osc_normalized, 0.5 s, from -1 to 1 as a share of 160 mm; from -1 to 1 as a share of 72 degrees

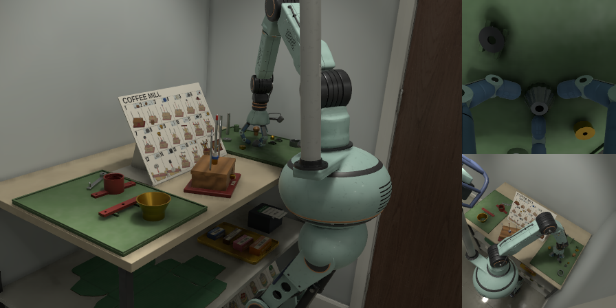R 361 -281 16, 0 0 -100, 2 100 0, 47, tips 0 -31 132, 28 15 133, -27 15 132. Base. Camera -533 1267 563, 52 -79 -32, -82 -56 6

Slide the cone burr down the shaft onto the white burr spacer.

[-0.001, 0.000, -0.007, 0.000, 0.000, 0.000, 0.47, 0.000, 0.025, 0.000, -0.032, -0.012, 0.001, 0.026, -0.012, 0.001, 0.000, 0.000, 0.000]
